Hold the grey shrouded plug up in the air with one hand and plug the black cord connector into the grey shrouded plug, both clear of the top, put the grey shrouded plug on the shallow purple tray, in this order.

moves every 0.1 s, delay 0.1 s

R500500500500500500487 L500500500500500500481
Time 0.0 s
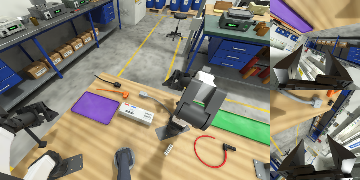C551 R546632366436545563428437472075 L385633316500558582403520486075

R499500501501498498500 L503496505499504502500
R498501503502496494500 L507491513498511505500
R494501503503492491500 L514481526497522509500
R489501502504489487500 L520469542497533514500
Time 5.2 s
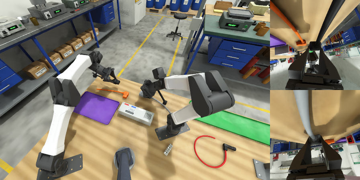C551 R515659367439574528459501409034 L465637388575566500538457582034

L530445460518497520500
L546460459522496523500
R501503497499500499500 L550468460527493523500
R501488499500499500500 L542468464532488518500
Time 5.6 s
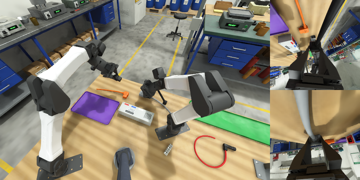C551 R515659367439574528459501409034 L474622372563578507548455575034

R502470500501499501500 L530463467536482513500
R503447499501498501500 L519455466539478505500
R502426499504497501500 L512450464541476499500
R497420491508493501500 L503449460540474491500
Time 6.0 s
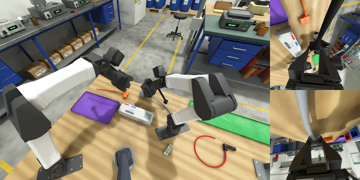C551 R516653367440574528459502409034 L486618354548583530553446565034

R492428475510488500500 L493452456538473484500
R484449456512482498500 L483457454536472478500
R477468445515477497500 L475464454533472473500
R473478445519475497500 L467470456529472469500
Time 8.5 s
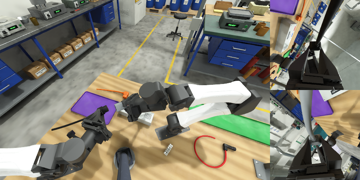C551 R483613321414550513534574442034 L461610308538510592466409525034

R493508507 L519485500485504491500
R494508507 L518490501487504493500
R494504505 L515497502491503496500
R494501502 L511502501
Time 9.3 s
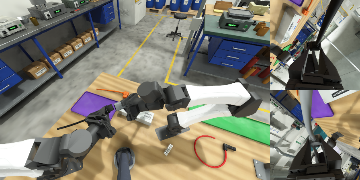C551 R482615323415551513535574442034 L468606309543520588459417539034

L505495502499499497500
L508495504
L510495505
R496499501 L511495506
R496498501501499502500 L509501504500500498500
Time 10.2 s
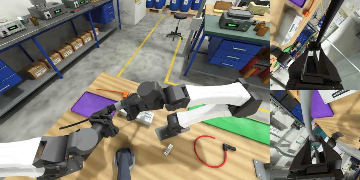C551 R482615323415551513535574442034 L470608310542521588460417539034

R493495497 L507511499498500501500
R492494496500496505500 L509503499495500504500
R490492494500495506500 L511496499492500507500
R487488493500494508500 L513489498489500510500
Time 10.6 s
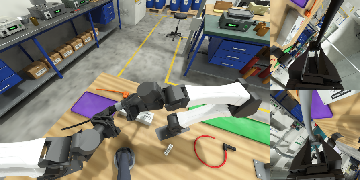C551 R482617323416552513536573442034 L471611310542522588460417540034

R486485491499494509500 L513485498488501510500
R486485491499494509500 L512486497
hold
R488489491 L511494496495503497500
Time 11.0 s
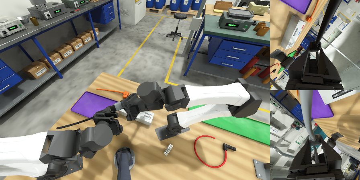C551 R481616323415550513535574443034 L472609310535535587471416546034

hold
hold
R480477481497488512500 L526490496497506488500
R472463468495482518500 L540485495497510482500
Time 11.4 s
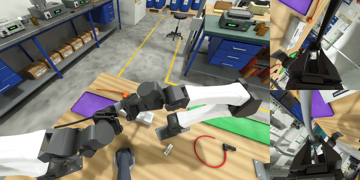C551 R481616323414550512535574443034 L472608310535537586473416547034

R465450457493475524500 L555478493496514475500
R460437445492469529500 L568471491495517469500
R454424433491462535500 L580462488494521463500
R450411421490456540500 L589453484494525458500
R447399410490451546500 L597443480493529452500
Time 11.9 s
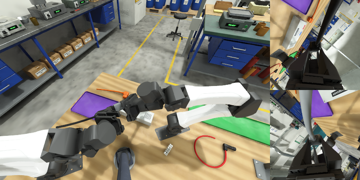C551 R481616321414550509536573442034 L474608310536536586472416547034

R446387400489445551500 L606434476493532446500
R446378398488444555500 L607427477493532442500
R447373399488445557500 L607424477493531439500
R447377401489446555500 L605428477493532442500
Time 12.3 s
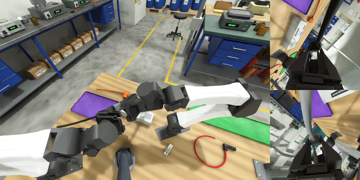C551 R480616321414551508537572441034 L475608311536536586472416547034

R448384402490446552500 L604434476493533446500
R450388400491444551500 L604439472493536451500
R450389396492441550500 L606440469493539453500
R450384395491441552500 L607436469493538450500
R449379395490442554500 L607431471494536446500
R449377395489442554500 L606429471
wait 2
R451395413491451547500 L593442477494530453500
R454412430492460540500 L579455482494525461500
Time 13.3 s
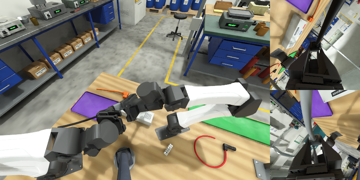C551 R481616322414551510537573443034 L475609310535538586471417548034

R460429447494469532500 L563466488495519470500
R467446464496478525500 L546477492496513478500
R477462479498487517500 L529484496498508486500
R488479495500495509500 L512490499499503494500
R502493510503504502500 L494495502502499503500
R514504522506510495500 L479499505504495510500
R517507524506511494500 L476499506504495511500
R517507522505511494500
L478498505
L479499504504496510500
hold
R515507516504509494500 L481499503504496509500
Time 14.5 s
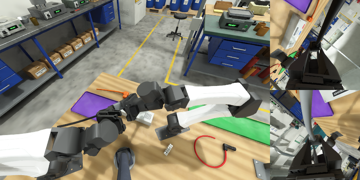C551 R481616323414550512536574443034 L474609311534538586472416547034

R507498509502505499500 L488498503503498504500
R499490502500502503500 L496497502502501500528
R497488500500501504500 L498497501501501499500
L499498501
R495485499500501506500 L500499501500501499500
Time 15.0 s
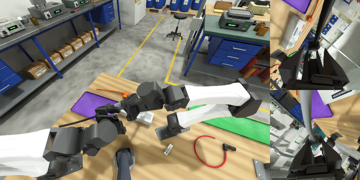C551 R482616323415551512536574443034 L474608311534537587473416546062

R495485501500501506500 L500498499
L496491490500500499500
R494486502500502506500 L491481479499498498500
R488488508497506506500 L478469469495493495500
R481491514494511506500 L465459466491488491500
R470497520488518507500 L448462478484480487500
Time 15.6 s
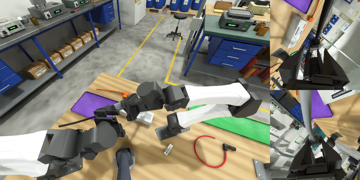C551 R482616323415551512536573443034 L474606306536539585474417549062

R460499524482525508500 L434477493478473485500
R453497525478530510500 L426494503473469486500
R447494524476533512500 L427508507469469486500
R445494525475535514500 L433514504467471484500
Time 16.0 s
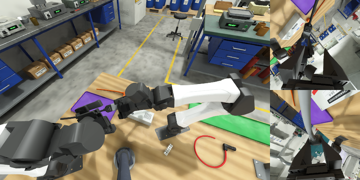C551 R475624328421559519530563429034 L462594303527546585450432553062

R446497525475536513500 L441517499466473482500
R451504525474537511500 L448518497466475480500
R456510525474538508500 L453520496465477479500
R457513525474538507500 L458528496464478479500
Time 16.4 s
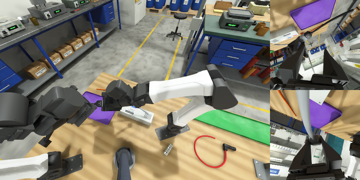C551 R462628333428563529505546411034 L442597308509565576424455547062

R457514525473538506500 L463534494464480478500
R457520523472537505500 L472533492468485479500
R459529519473535504500 L484528492473491481500
R468543512476530504500 L496520491481497486500
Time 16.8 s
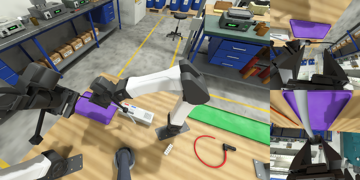C551 R450635340436569535474523406034 L425605310502583556406483529062

R477555506481523503500 L503513491
R487554501487516503500
R488543501
R489530502
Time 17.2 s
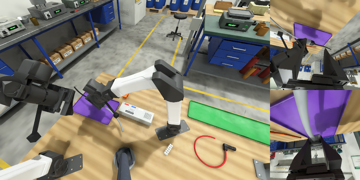C551 R443649342446577535453507412034 L423609309510589545403498526062

R488519504
R488513505
R491512505
R494513504
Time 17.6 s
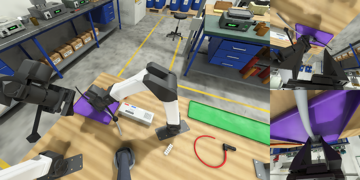C551 R442657342446577535449503414034 L424609309512589544404499527062

R496515503 L500505496497501500500
R497515503
R498516503
R501517502
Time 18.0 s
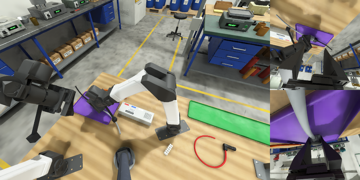C551 R440658343443574535449502414034 L424609309512589544404499527062

hold
hold
hold
R502507503499501499500
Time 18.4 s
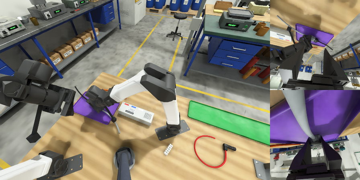C551 R439658343442573536449502414034 L424609309512589544404499527062

R500498505501500501526
R499496505
hold
hold
R499494504
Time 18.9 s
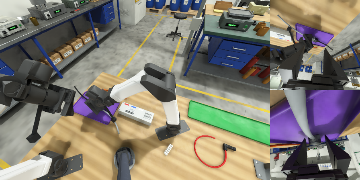C551 R439658343442573536449502414060 L424609309512589544404499527062

R501482503501500502500
R503467502501501503500
R510447498
R519430494
R534427489501501502500
R548436485500501499515
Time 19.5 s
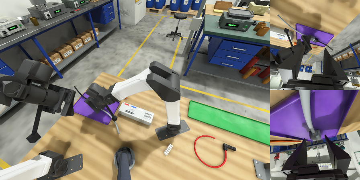C551 R442650342441573536449501414060 L424609309512589544404499527062

R554453484
R551473484
R541494486498501491500
hold
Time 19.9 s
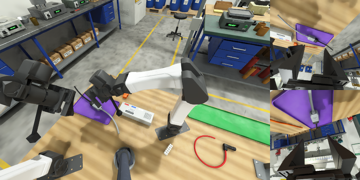C551 R451629340436568537449500414075 L424609309512589544404499527062

R519511493
hold
hold
hold
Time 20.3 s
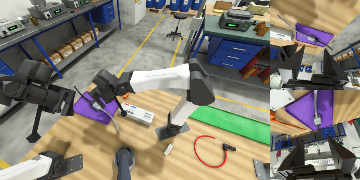C551 R457629338441572536449501414075 L424609309512589544404499527062

hold
R507503497
hold
hold
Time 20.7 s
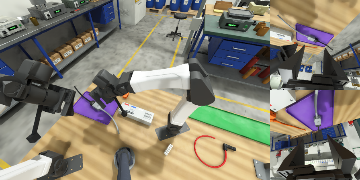C551 R457630338441572536449502414075 L424609309512589544404499527062

hold
hold
hold
hold
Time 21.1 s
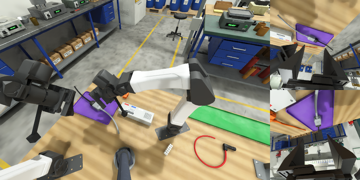C551 R457630338441572536449502414075 L424609309512589544404499527062

done
